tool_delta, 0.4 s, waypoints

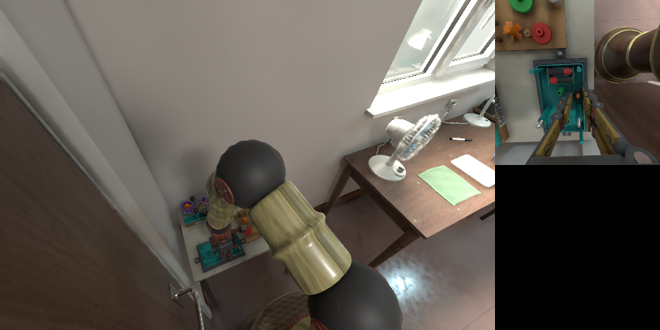R -90 927 339, 0 100 0, 40 0 -92, 23. Camera 975, 0 74 67, 100 0 0

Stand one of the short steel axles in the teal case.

R529463450500500501493
